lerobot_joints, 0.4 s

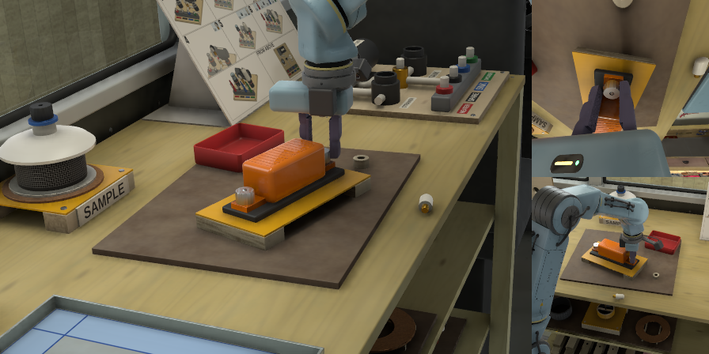R joints 24 22 0 101 -18 65 -138, 501 -196 927, 1 0 -100, -99 -11 -1, 27. Torso joints 395. Camera 96 807 1331, 42 -83 -38, -90 -43 -6
{"j1.pos": 23.9, "j2.pos": 22.3, "j3.pos": -0.1, "j4.pos": 101.4, "j5.pos": -17.7, "j6.pos": 65.4, "j7.pos": -138.4, "grip.pos": 37, "t1.pos": 394.8}

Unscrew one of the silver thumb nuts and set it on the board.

{"j1.pos": 15.0, "j2.pos": 22.1, "j3.pos": -10.1, "j4.pos": 102.2, "j5.pos": -13.3, "j6.pos": 65.2, "j7.pos": -96.6, "grip.pos": 37, "t1.pos": 395.1}
